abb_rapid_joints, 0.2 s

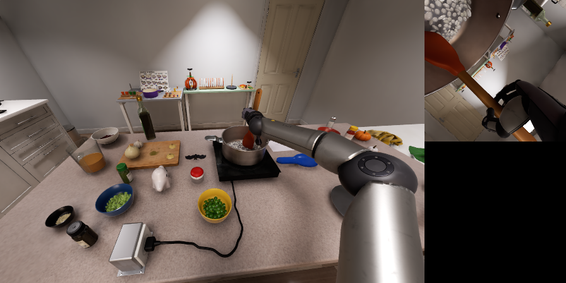R joints 125 36 45 75 -149 -33 14, 739 -274 1181, 67 -72 -18, 73 68 -1, 7, tips 15 25 91, 15 52 91, 5 38 53, -8 37 47. Torso joints 775. Base. Head -6 35. Camera 139 -11 1465, 81 -8 -58, -10 -99 0
MoveAbsJ [125.3,36.2,45.0,74.6,-149.3,-32.8,14.3], vmax, fine, tool0;
g_MoveTo 7.4;
Set_thumb [15.4,24.7,90.5];
Set_index [15.0,51.5,91.1];
Set_middle [5.1,37.8,52.8];
Set_ring [-8.3,36.6,47.1];
Set_torso [775.3];
Set_base [0.0,0.0,0.0];
Set_head [-5.7,35.4];

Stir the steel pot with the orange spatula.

MoveAbsJ [128.1,39.0,44.9,82.0,-151.0,-36.9,15.5], vmax, fine, tool0;
g_MoveTo 0.0;
Set_thumb [17.4,47.6,77.6];
Set_index [20.9,28.8,73.4];
Set_middle [5.1,37.9,52.8];
Set_ring [-8.3,36.7,47.1];
Set_base [-0.2,-0.1,0.0];
